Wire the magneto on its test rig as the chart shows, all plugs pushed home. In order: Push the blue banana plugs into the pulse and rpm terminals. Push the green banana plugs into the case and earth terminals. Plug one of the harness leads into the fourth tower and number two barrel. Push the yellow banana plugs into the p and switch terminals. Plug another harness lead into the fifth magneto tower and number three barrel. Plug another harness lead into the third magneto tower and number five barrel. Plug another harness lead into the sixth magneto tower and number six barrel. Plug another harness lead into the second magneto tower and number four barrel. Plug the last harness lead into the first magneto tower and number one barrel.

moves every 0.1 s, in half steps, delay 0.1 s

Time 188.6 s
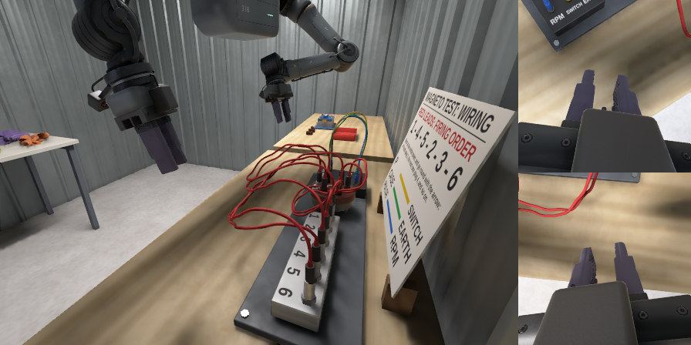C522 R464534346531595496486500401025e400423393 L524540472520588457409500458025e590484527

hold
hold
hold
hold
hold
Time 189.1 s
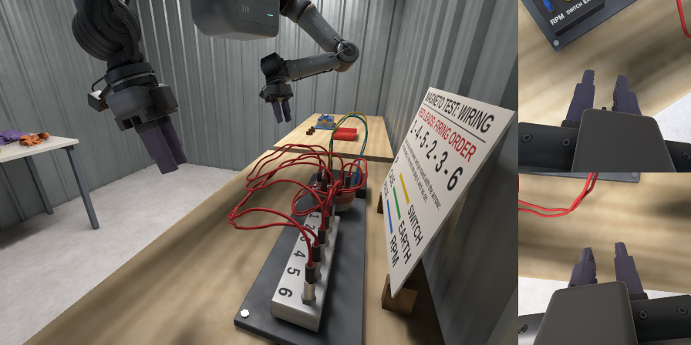C522 R464534346531595496486500401025e400423393 L524540472520588457409500458025e590484527

done
